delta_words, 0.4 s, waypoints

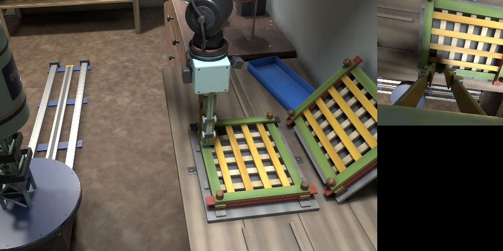R 44 659 787, 0 100 0, 14 0 -99, 32. Camera 706, 0 63 78, 100 1 0

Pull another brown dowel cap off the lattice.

R right 4 up 32 away 2
